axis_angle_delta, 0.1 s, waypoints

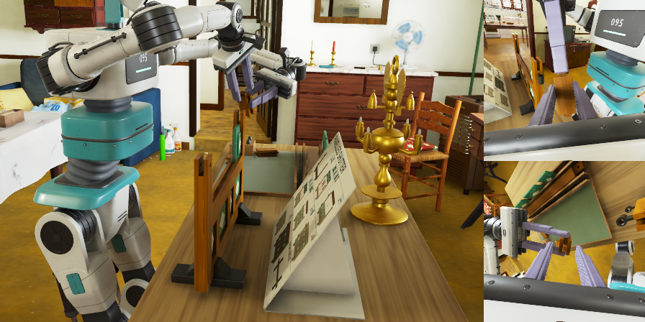R 403 112 317, 5 58 -81, -46 -71 -54, 47. L 408 142 283, -45 -85 -28, -89 39 24, 35. Base. Camera 725 -1309 546, -21 93 -29, 97 23 3

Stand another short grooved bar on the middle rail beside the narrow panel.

right position: 0.1 1.6 -2.0; rotation: 0.08 0.63 -0.77 1.0
left position: 0.0 0.0 0.0; gripper: 0.0
base: 0.0 0.0 0.0
